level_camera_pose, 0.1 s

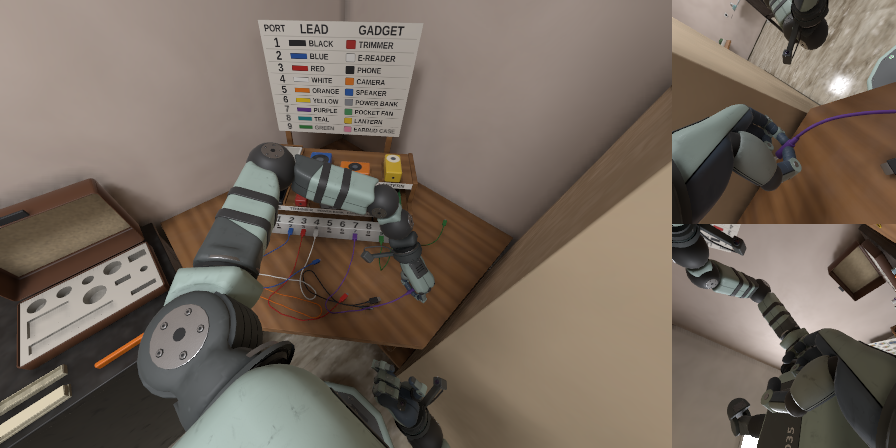R 108 452 61, 7 -99 10, -88 -1 48, 14, tips 15 21 91, 14 58 92, 6 36 62, -9 34 55. L 191 565 254, 9 99 5, -56 1 83, 0, tips 14 -30 90, 16 -46 92, 6 -38 53, -9 -36 47. Base. Head 40 49. Camera 1463, 0 76 65, 100 0 0
R527613265507401510412499548014t500500500i500500500m500500500r500500500 L548641314509599505444501583000t500500500i500500500m500500500r500500500 B500500500 E500500

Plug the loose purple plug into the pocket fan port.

Rt501499500i500499500r500500499 L539630312507600505437500577000t502486492i504514490m500500501
